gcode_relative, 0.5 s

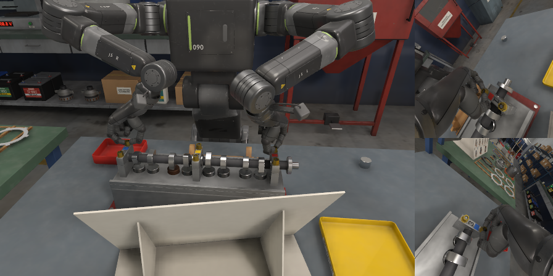R 415 -190 158, 0 0 -100, 0 -100 0, 2, tips 18 34 105, 19 58 108, 7 44 71, -10 40 63, -21 40 57. L 413 201 160, 0 0 -100, 87 -49 0, 2, tips 18 -34 105, 19 -58 107, 6 -44 72, -10 -40 64, -21 -39 57. Base. Camera 1079 128 582, -86 -13 -50, -13 99 -2

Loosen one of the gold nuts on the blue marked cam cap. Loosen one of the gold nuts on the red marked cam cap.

T1 G91 G1 X0.6 Y-1.6 Z0.4 A0.5 B0.0 C29.1 S0.0
T1 M100 (thumb) 0.0 2.1 -0.1
T1 M100 (index) 0.3 -2.0 -0.3
T1 M100 (middle) 0.1 0.2 -4.2
T1 M100 (ring) 0.1 -0.1 -4.1
T1 M100 (little) -0.7 0.0 -1.5
T2 G91 G1 X1.5 Y-0.2 Z-0.9 A-0.1 B-0.2 C28.9 S0.0
T2 M100 (thumb) 0.2 -1.1 0.3
T2 M100 (index) 0.6 1.1 -0.2
T2 M100 (middle) 0.0 -0.1 -5.0
T2 M100 (ring) 0.2 0.2 -4.8
T2 M100 (little) -0.1 -0.1 -3.6
